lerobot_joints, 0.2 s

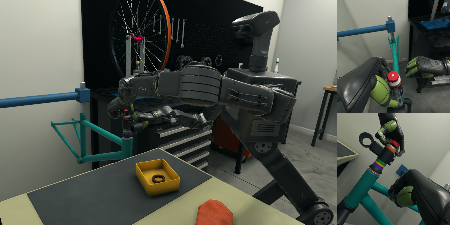R joints 14 31 -28 117 -164 29 -160, 526 -93 18, 62 36 -70, 61 33 72, 0, tips 14 41 124, 21 51 126, 4 50 125, -12 51 122, -28 53 109. L joints 106 32 -109 90 118 -34 21, 526 -6 114, -24 -41 -88, -82 57 -4, 29, tips 16 -17 107, 16 -77 107, 6 -43 74, -10 -41 64, -22 -39 58. Torso joints 348. Base. Camera 414 896 414, -6 -96 -28, -100 4 6
{"right_j1.pos": 13.5, "right_j2.pos": 31.4, "right_j3.pos": -27.5, "right_j4.pos": 117.1, "right_j5.pos": -163.8, "right_j6.pos": 29.4, "right_j7.pos": -160.3, "right_grip.pos": 0, "right_thumb_x.pos": 14.4, "right_thumb_y.pos": 41.5, "right_thumb_z.pos": 123.6, "right_index_x.pos": 21.5, "right_index_y.pos": 51.0, "right_index_z.pos": 125.6, "right_middle_x.pos": 4.3, "right_middle_y.pos": 50.0, "right_middle_z.pos": 125.1, "right_ring_x.pos": -12.3, "right_ring_y.pos": 51.1, "right_ring_z.pos": 121.8, "right_little_x.pos": -27.8, "right_little_y.pos": 52.8, "right_little_z.pos": 109.4, "left_j1.pos": 106.1, "left_j2.pos": 31.5, "left_j3.pos": -109.5, "left_j4.pos": 90.0, "left_j5.pos": 118.5, "left_j6.pos": -33.6, "left_j7.pos": 20.6, "left_grip.pos": 30, "left_thumb_x.pos": 16.3, "left_thumb_y.pos": -16.6, "left_thumb_z.pos": 107.1, "left_index_x.pos": 16.0, "left_index_y.pos": -77.3, "left_index_z.pos": 107.4, "left_middle_x.pos": 6.1, "left_middle_y.pos": -43.3, "left_middle_z.pos": 74.3, "left_ring_x.pos": -10.3, "left_ring_y.pos": -40.9, "left_ring_z.pos": 63.7, "left_little_x.pos": -21.5, "left_little_y.pos": -39.4, "left_little_z.pos": 57.8, "t1.pos": 348.2, "forward.pos": 0.0, "left.pos": 0.0, "turn_left.pos": 0.0}

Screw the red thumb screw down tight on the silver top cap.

{"right_j1.pos": 13.5, "right_j2.pos": 31.4, "right_j3.pos": -27.5, "right_j4.pos": 117.2, "right_j5.pos": -163.8, "right_j6.pos": 29.4, "right_j7.pos": -160.3, "right_grip.pos": 0, "right_thumb_x.pos": 14.6, "right_thumb_y.pos": 43.6, "right_thumb_z.pos": 123.0, "right_index_x.pos": 20.7, "right_index_y.pos": 48.1, "right_index_z.pos": 124.6, "right_middle_x.pos": 4.4, "right_middle_y.pos": 49.4, "right_middle_z.pos": 124.7, "right_ring_x.pos": -12.3, "right_ring_y.pos": 51.2, "right_ring_z.pos": 121.8, "right_little_x.pos": -27.6, "right_little_y.pos": 53.5, "right_little_z.pos": 109.4, "left_j1.pos": 107.3, "left_j2.pos": 31.4, "left_j3.pos": -109.1, "left_j4.pos": 89.4, "left_j5.pos": 119.3, "left_j6.pos": -35.1, "left_j7.pos": 20.4, "left_grip.pos": 30, "left_thumb_x.pos": 16.4, "left_thumb_y.pos": -16.7, "left_thumb_z.pos": 107.2, "left_index_x.pos": 15.6, "left_index_y.pos": -78.0, "left_index_z.pos": 107.4, "left_middle_x.pos": 6.1, "left_middle_y.pos": -43.2, "left_middle_z.pos": 74.5, "left_ring_x.pos": -10.3, "left_ring_y.pos": -40.9, "left_ring_z.pos": 65.1, "left_little_x.pos": -20.9, "left_little_y.pos": -39.6, "left_little_z.pos": 59.0, "t1.pos": 347.9, "forward.pos": -0.1, "left.pos": -0.1, "turn_left.pos": 0.0}
